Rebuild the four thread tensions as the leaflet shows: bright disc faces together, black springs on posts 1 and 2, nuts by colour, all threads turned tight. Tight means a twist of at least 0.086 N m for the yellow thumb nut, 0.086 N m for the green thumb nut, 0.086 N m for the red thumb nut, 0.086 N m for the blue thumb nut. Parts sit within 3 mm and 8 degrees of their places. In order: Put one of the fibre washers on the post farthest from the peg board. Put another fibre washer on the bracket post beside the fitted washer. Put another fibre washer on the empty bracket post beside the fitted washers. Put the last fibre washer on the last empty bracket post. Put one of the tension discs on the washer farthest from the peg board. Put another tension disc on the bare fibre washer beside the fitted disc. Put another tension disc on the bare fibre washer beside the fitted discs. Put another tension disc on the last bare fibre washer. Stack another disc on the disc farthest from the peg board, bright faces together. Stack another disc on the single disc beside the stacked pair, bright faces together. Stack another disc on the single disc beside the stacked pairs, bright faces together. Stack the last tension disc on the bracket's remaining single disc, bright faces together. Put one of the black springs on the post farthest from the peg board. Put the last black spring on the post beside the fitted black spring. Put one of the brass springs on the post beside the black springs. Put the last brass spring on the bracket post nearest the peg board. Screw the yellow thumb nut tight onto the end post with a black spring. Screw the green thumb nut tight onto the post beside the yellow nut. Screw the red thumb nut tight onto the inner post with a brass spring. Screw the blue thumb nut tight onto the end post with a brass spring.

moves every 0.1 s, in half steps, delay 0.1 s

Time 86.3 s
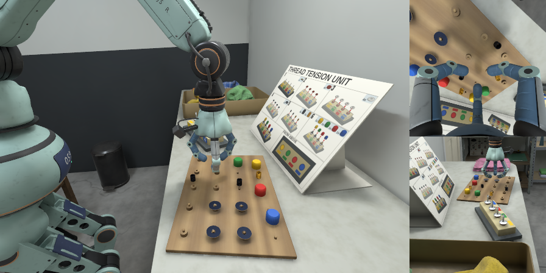C525 R502570353500600501492499600038t500473633i523513633m476513633e443444366

R497528415498494499500
R500526448498494499500
R499524476
R500514493498498499500
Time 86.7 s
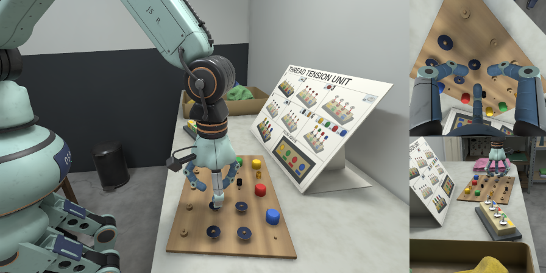C525 R502576334500600500487500599038t500473633i523513633m476513633e445450355

R500506500
hold
R500502500
hold
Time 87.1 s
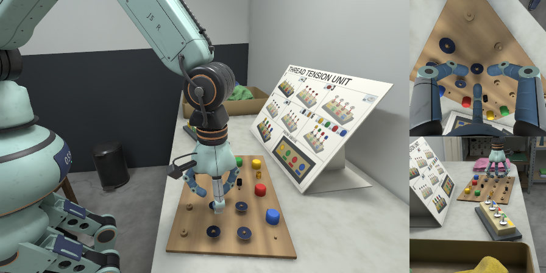C525 R502578333500600500486500599038t500473633i523513633m476513633e446451355

hold
hold
R500508500
R501516498
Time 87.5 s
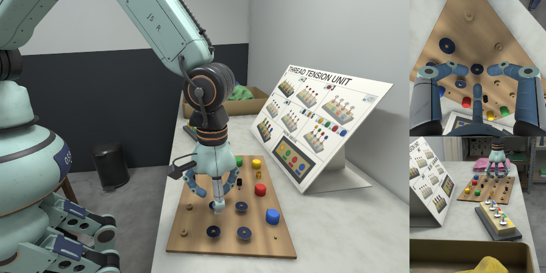C525 R501579333500600500486500599038t500473633i523513633m476513633e446452355

R501522498
R500524500
R499520502
R500510500
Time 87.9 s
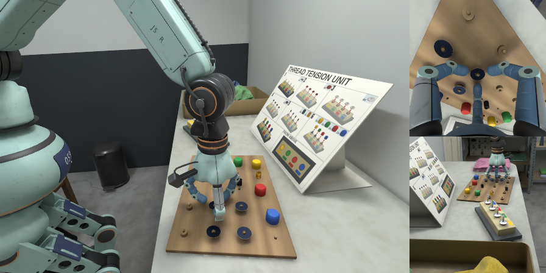C525 R502583332500600500486500599038t500473633i523513633m476513633e448454354

R500504500
hold
R500500500
hold
Rt500505500i495497500m505498500
hold
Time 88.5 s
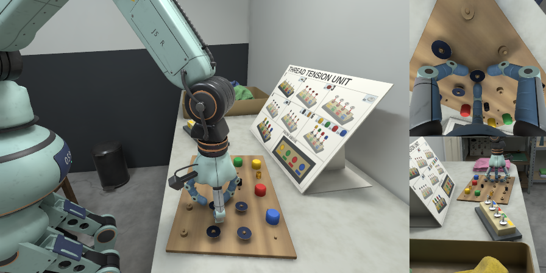C525 R502584332500600500486500599038t500473633i523513633m476513633e448455354

Rt500505500i495497500m505497500
Rt500503500i495497500m505497500
Rt500503500i495497500m505497500
Rt500503500i495497500m502499500
